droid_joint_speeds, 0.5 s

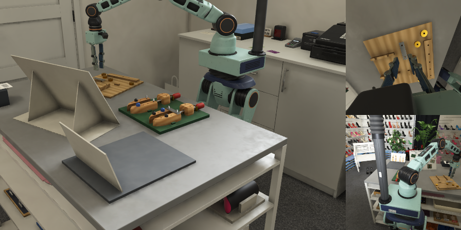R joints 34 57 -17 59 16 67 21, 508 -434 102, -1 1 -100, -95 -31 0, 33. Torso joints 429. Base. Camera 1462 1218 638, -61 -68 -40, -75 66 1

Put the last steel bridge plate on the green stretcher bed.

[0.02, 0.05, 0.00, -0.04, 0.00, 0.00, 0.01, 0.76, 0.000, 0.000, 0.000, 0.000]
